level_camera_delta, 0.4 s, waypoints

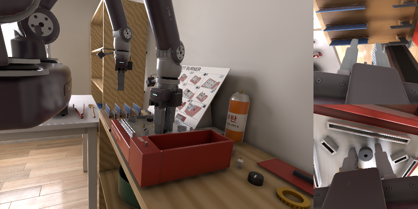R 35 189 524, 0 100 0, -68 0 -73, 34. L -152 111 802, -1 100 0, 16 0 -99, 30. Base. Camera 262, 2 22 98, 100 -7 0

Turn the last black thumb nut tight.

R500500500500395500500 L500500500500500500500 B500500500
